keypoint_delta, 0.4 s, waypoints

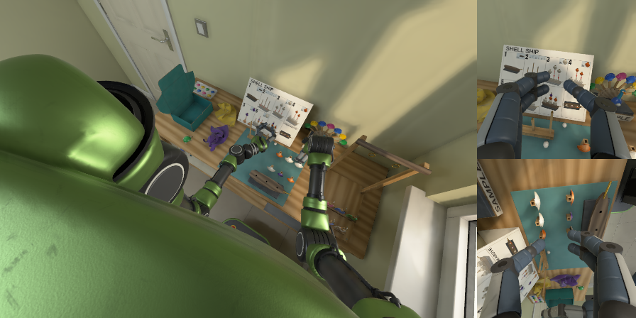R 312 768 397, -12 99 7, -54 -1 -84, 34, tips 0 -26 145, 12 25 146, -12 25 147. L 156 732 542, 45 6 89, 89 0 -45, 21, tips 0 20 145, 12 -18 147, -12 -18 147. Base. Camera 1780, 0 90 44, 100 0 0

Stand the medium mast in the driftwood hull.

R577464516471487535466491528t500499500i500501500m500501500 L500500500504499498496500503t500500500i500500500m500500500 B500500500
